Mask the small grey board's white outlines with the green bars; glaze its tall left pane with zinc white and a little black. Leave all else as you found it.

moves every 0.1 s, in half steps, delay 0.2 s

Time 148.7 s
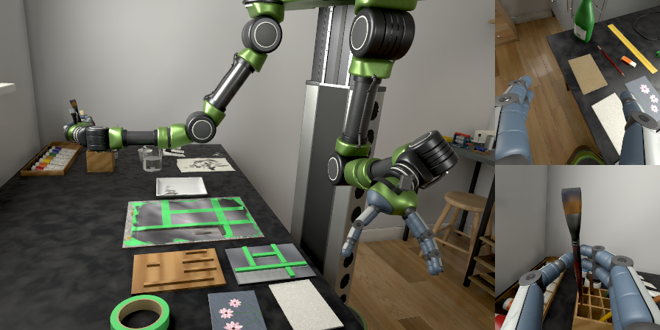C517 R342573581464485592592477533006t500488645i512511646m488511646e462564555 L568583385482571432403500525126t500575645i512426647m488426647e579577497

R506560509
R506560509
R508558510
R508554510
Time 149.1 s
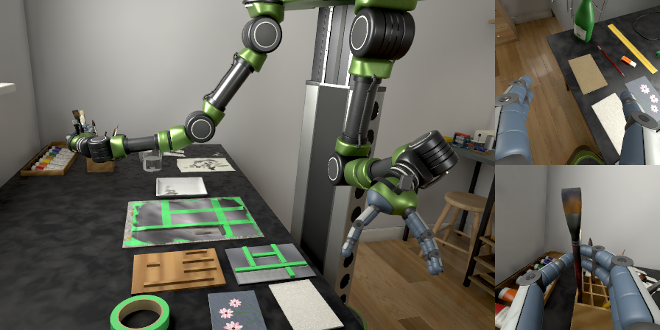C517 R343583582463485592592477533006t500488645i512511646m488511646e461563555 L568583385482571432403500525126t500575645i512426647m488426647e579577497

R506546509
R505536508
R504526505
R503516502
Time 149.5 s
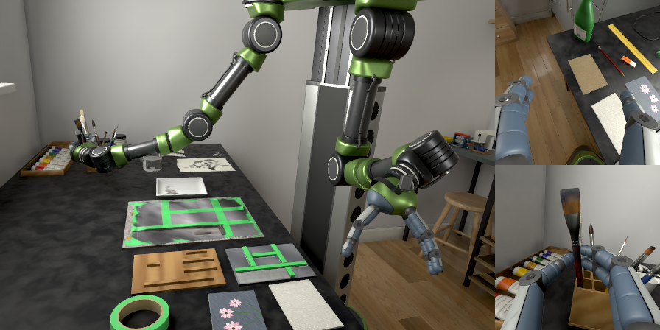C517 R344591583463485592592477533006t500488644i512511646m488511647e458561555 L568583385482571432403500525126t500575645i512426647m488426647e579577497

R502506501
hold
hold
hold
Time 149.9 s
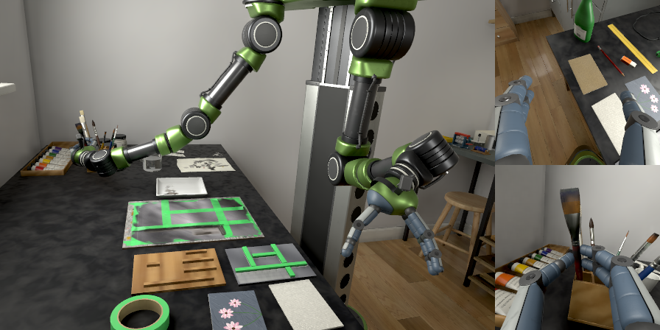C517 R344593584463485592592477533006t500488644i512511646m488511647e457561555 L568583385482571432403500525126t500575645i512426647m488426647e579577497

Rt500507497i500492497m500493498
Rt500499500i500499500m500499500
Rt500498500i500501500m500501500
Rt500498500i500503500m500503500
Rt500497500i500504500m500504500
Rt500492500i500509500m500509500
Rt500489501i500512500m500511500
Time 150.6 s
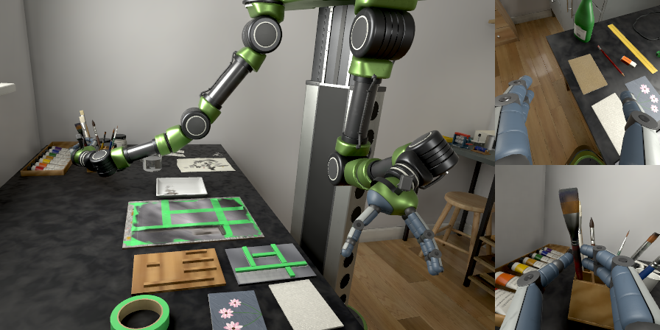C517 R344594584463485592592477533012t500485645i512513647m488514647e457561554 L568583385482571432403500525126t500575645i512426647m488426647e579577496

hold
Ri500506500
hold
hold
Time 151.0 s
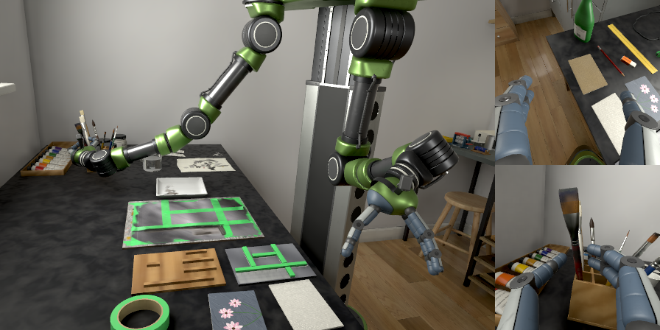C517 R344593584463485592592477533032t500475646i512524647m488524647e457561555 L568583385482571432403500525126t500575645i512426647m488426647e579577497

hold
R505498496
R509500485
R514502469
R521504454
R527500437
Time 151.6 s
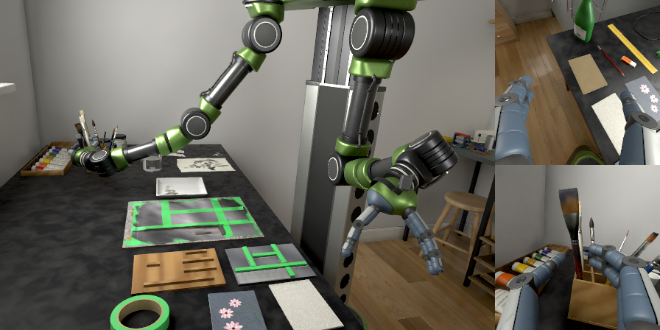C517 R345594582463485592592477533033t500474646i512525647m488525647e458561554 L568583385482571432403500525126t500575645i512426647m488426647e579577497

R533494424
R535482416
R538472415
R536464419
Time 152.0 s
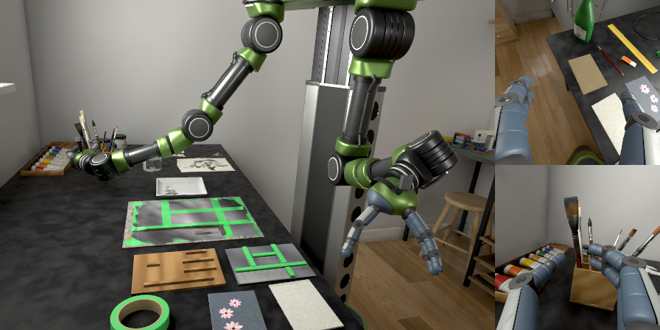C517 R349594572463485592592477533034t500474646i512525647m488525647e461562550 L568583385482571432403500525126t500575645i512426647m488426647e579577497

R533464427
R528468440
R519474453
R514482469
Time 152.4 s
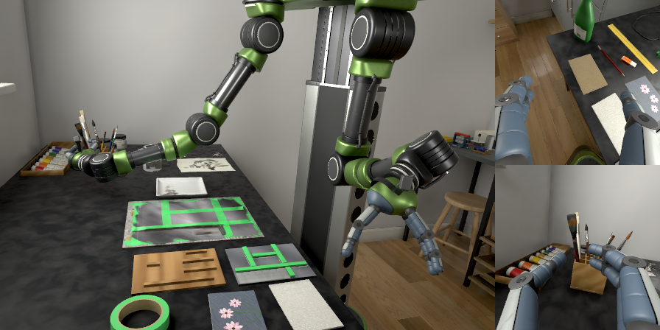C517 R354589559463485592592477533034t500474646i512525647m488525647e466564546 L568583385482571432403500525126t500575645i512426647m488426647e579577497

hold
hold
hold
hold
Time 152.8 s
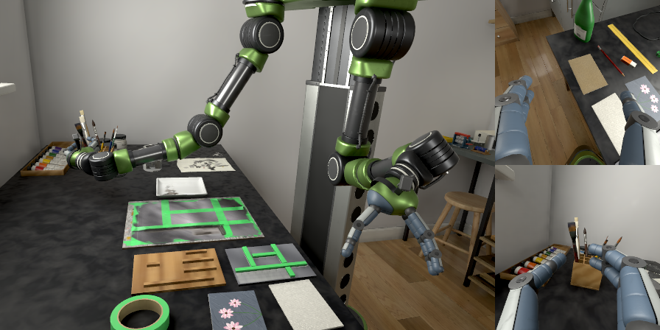C517 R356586554463485592592477533034t500474646i512525647m488525647e467565544 L568583385482571432403500525126t500575645i512426647m488426647e579577497

hold
hold
hold
hold
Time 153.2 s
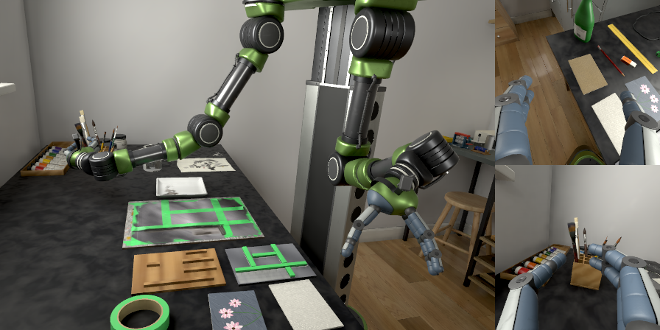C517 R356586553463485592592477533034t500474646i512525647m488525647e467565544 L568583385482571432403500525126t500575645i512426647m488426647e579577497

hold
hold
hold
hold
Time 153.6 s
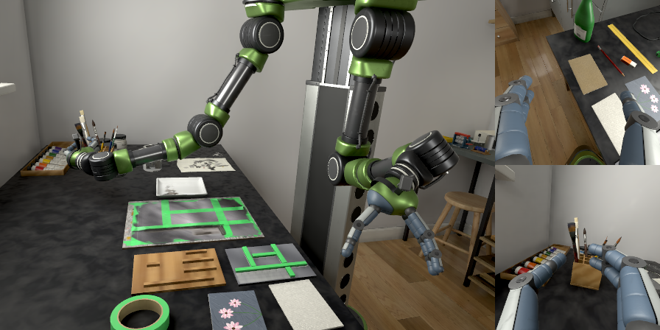C517 R356586553463485592592477533034t500474646i512525647m488525647e467565544 L568583385482571432403500525126t500575645i512426647m488426647e579577497

done
